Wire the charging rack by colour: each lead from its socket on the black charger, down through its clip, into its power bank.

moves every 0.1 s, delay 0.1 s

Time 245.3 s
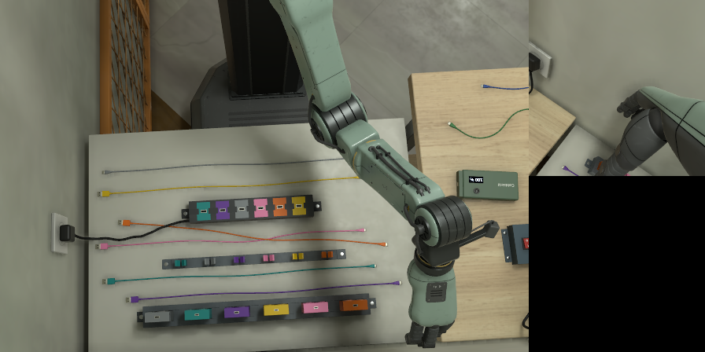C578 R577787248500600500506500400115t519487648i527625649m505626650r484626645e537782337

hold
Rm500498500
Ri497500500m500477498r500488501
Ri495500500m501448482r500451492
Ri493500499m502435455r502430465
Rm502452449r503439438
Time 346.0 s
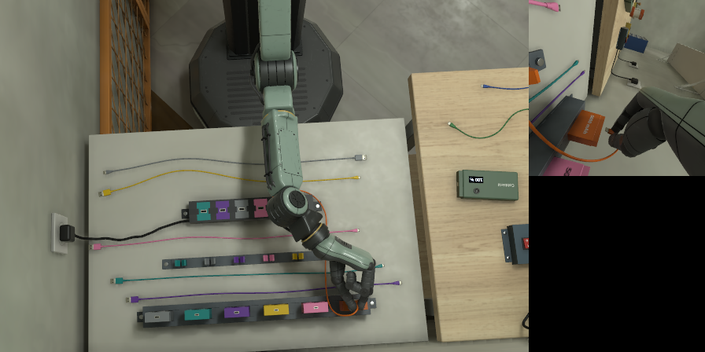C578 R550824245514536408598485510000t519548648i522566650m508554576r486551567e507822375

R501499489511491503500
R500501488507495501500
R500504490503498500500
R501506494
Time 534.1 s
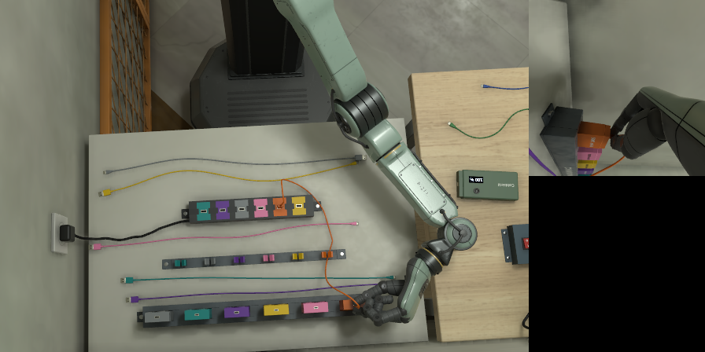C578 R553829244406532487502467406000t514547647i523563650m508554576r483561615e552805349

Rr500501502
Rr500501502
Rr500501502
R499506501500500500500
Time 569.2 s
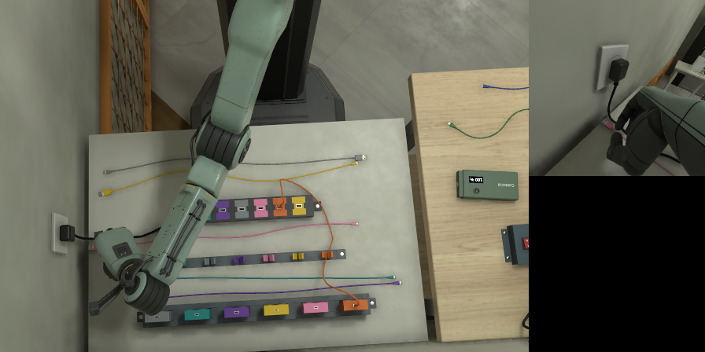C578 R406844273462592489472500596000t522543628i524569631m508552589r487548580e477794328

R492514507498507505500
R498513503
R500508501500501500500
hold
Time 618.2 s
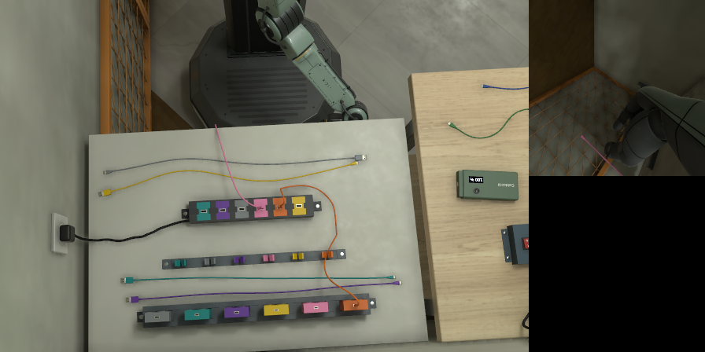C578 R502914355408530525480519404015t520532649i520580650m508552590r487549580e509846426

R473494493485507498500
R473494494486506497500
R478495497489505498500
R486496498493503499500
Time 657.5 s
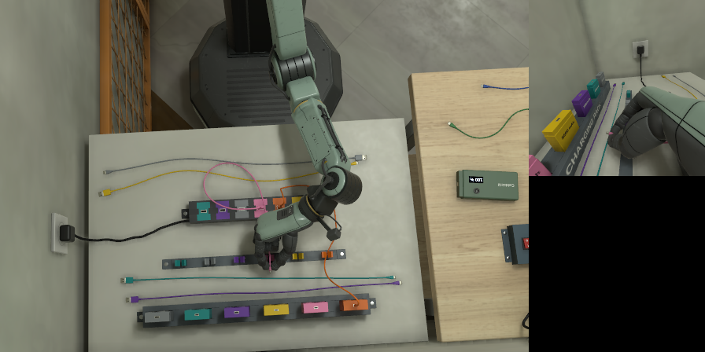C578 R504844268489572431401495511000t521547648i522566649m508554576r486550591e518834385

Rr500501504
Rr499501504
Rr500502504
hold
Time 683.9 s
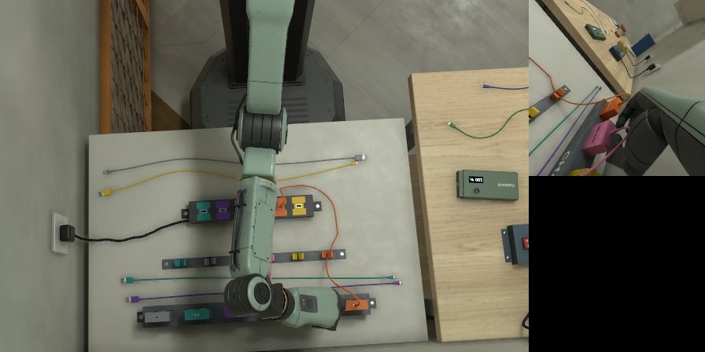C578 R530830241512596473599489506001t523541627i525570629m508552588r487548578e499791334

R500500500t499499501i499502501m500500502r500500502
Ri500501500
Rt500501501i500499501
R500500501t500505501i500496501
R500500502t500505500
Rt500505500i501495500
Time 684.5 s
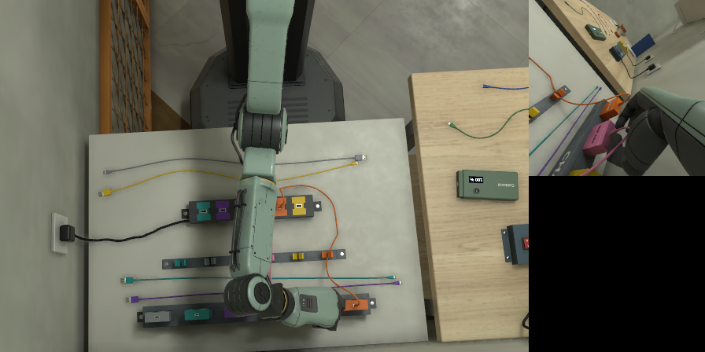C578 R530831241512596473599489506000t522543629i524570631m508552590r487548580e499791334

Rt500504500i501494500
Rt500499500i500497500
Rt501505497i501494497m500500499r500500499
Rt501512493i502489493m500500496r500500496
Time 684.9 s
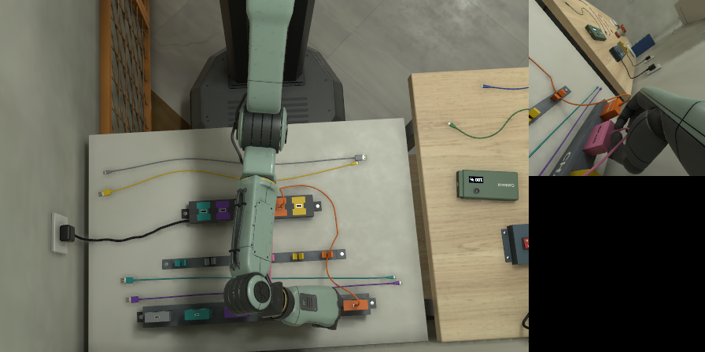C578 R530830241512596473599489506000t522545629i525565631m508552589r487548580e499791334

Rt502516491i503486491
Rm500500496r500500496
Rm500500496r500500497
Rm500500496r500500497
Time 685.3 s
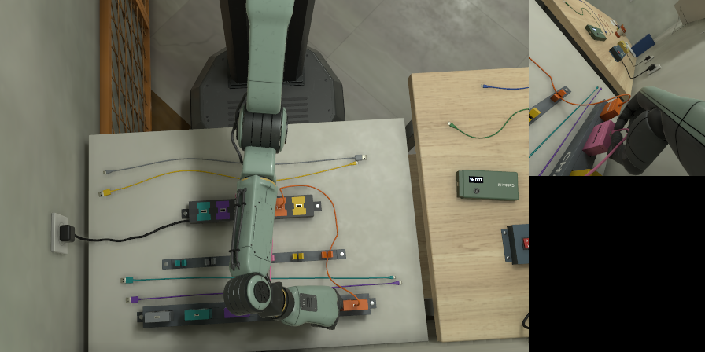C578 R530830241512596473599489506000t522545629i525565631m508552585r487548575e499791334

Rt502514493i503487493m500500496r500500497
Rt502516491i503486491m500500496r500501497
R501501500m500500496r500501497
R501503500m500500497r500501497
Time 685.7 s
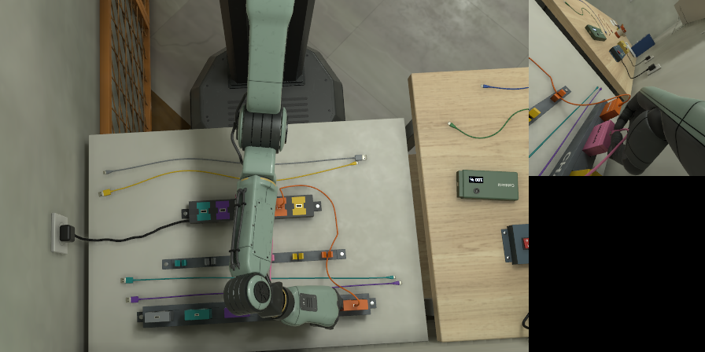C578 R530830241512596473599489506000t522545629i525565631m508553579r487549571e499791334

R501504500t502515492i503487492m500501497r500501497
R501505500t502516491i503486491
R501506500m500501498r500501498
R501507500r500502499
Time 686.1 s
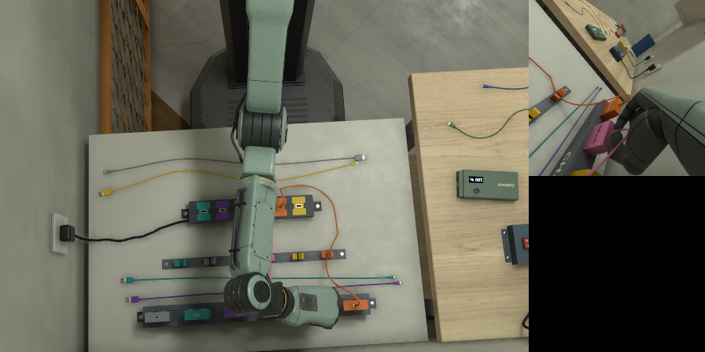C578 R530831241512595473599489506000t522545629i525565631m508554576r487550568e499791334

hold
hold
R501507501
R501508501
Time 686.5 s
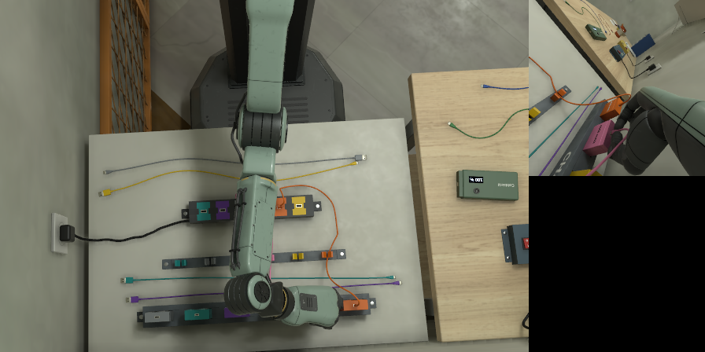C578 R530831241512595473599489506000t522545629i525565631m508554575r486552567e499791334

R500509500501500498500
R500509500501500496500
R500509501501500496500
R500509501501500497500
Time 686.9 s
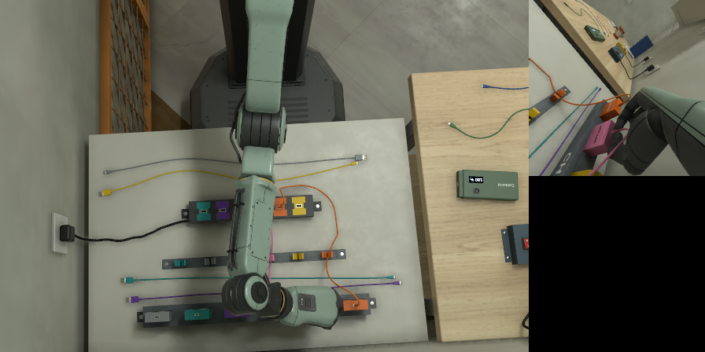C578 R530832241516595473599485506000t522545629i525566631m508554575r486552567e498791334

R501508501500500501500
R502508501500500506500
R502508501500500509500
R502508500500500509500
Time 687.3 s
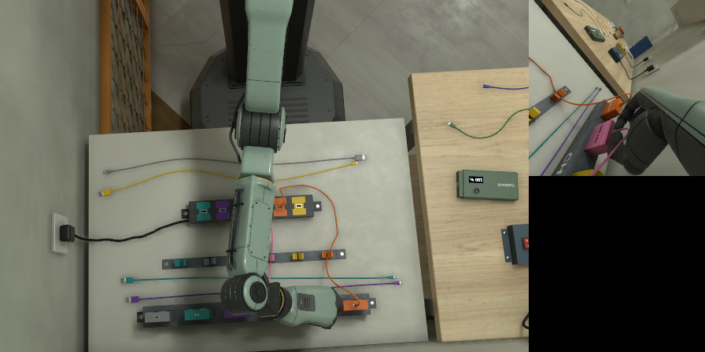C578 R530832241512596473599490506000t522545629i525566631m508554575r486552567e500791334

R501508501500500502500
R500508501501500495500
hold
R500508500
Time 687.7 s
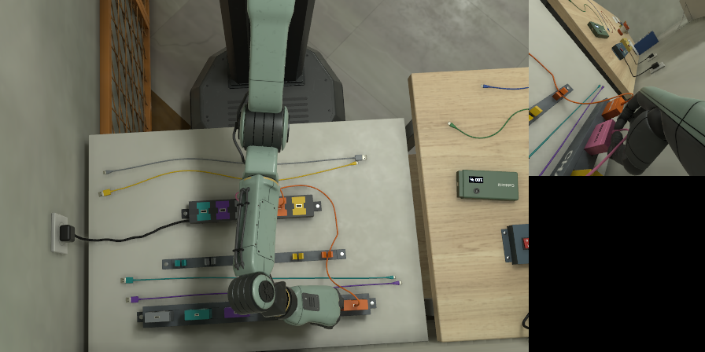C578 R530832241511596473599490506000t522545629i525566631m508554575r486552567e500791334

hold
hold
R500506500t502514493i502488493m500500501r500499501
R500505500t501505497i501497497m500499506r500498505
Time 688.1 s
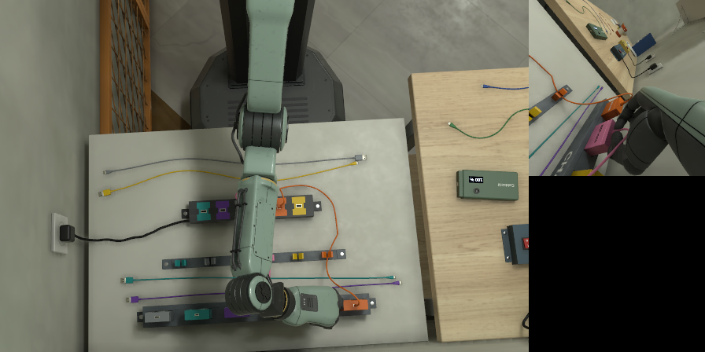C578 R530832241511596473599490506000t522545629i525566630m508554576r487552568e500791334

R500503500t500495500i499507499m500498509r500496509
R500501500t500491500i498511500m500499508r500498508
Rt500489502i498512501r500499507
R500498499t500493501i499506501m500500503r500500504
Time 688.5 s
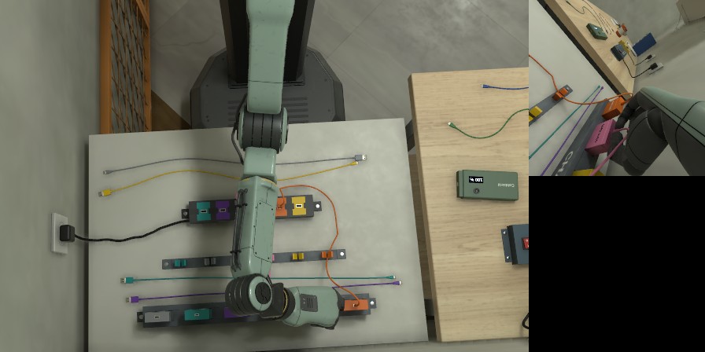C578 R530832241511596474599490506004t522540628i524574630m508552584r487549576e500791334

R500497497t500498500m500500505
R501497495i500499500
R501495492
R500490491
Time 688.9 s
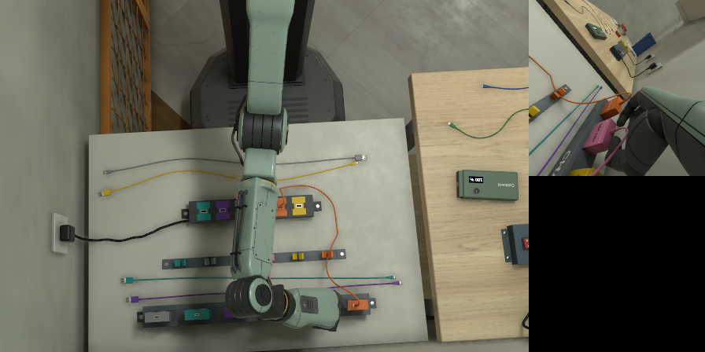C578 R530831239511596474599490506010t522536629i523577630m508552589r487548579e500789332

R500482494
R500476497
R500478499
R500484499500500499500
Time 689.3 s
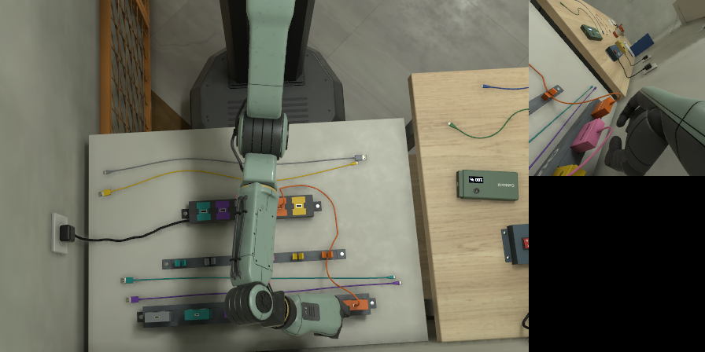C578 R530823237511596473599490506010t522536629i523577630m508552589r487548579e499786329

R500491499
hold
hold
R498495501500501500500
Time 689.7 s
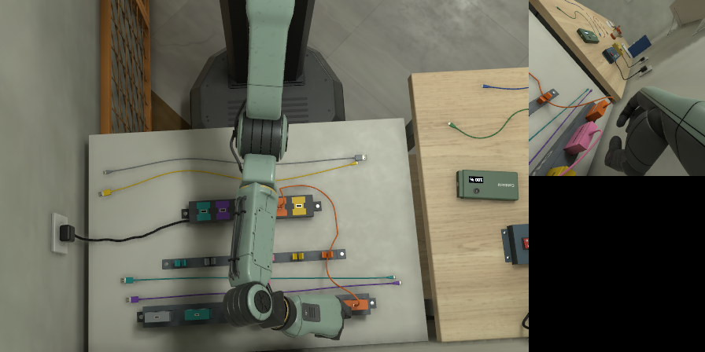C578 R530820237512596473599489506010t522536629i523577630m508552589r487548579e499785329

R493488502500503500500
R481483501501507501500
R467480499503512501500
R453483498504519500500
